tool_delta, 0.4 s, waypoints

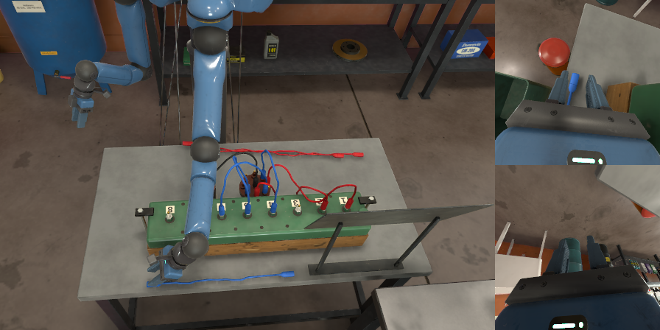R -611 1103 1043, -33 91 -27, 64 0 -77, 36. L -240 1171 450, -63 77 -12, -19 0 98, 36. Base. Camera 2038, 4 79 61, 100 -5 0

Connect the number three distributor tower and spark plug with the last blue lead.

R500500500 L477496525502502498500 B500500500
